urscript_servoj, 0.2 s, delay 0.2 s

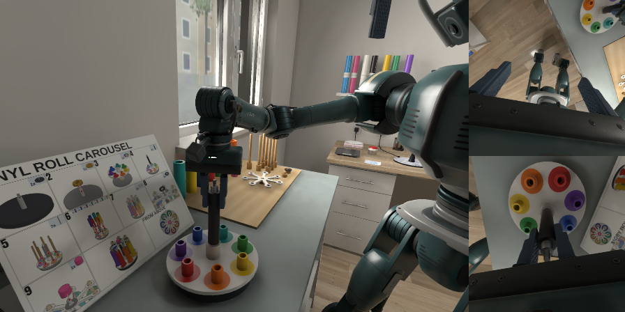R joints 75 16 -61 64 -114 105 154, 579 -124 178, 0 0 -100, 92 -40 0, 25. L joints 153 21 -121 80 -34 100 -132, 401 115 502, 0 0 -100, 0 -100 0, 110. Torso joints 428. Base. Camera 699 343 426, -31 -90 -29, -95 32 4
servoj([1.3165, 0.2862, -1.0629, 1.1130, -1.9936, 1.8324, 2.6899]) # right
rq_move(196) # right
servoj([2.6672, 0.3606, -2.1175, 1.3952, -0.5973, 1.7468, -2.3121]) # left
rq_move(0) # left
set_torso([0.428])
set_base([0.000, 0.000, 0.0000])

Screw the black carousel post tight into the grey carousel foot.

servoj([1.3162, 0.2851, -1.0612, 1.1097, -1.9955, 1.8418, 2.7264]) # right
rq_move(171) # right
set_base([0.000, 0.000, -0.0003])
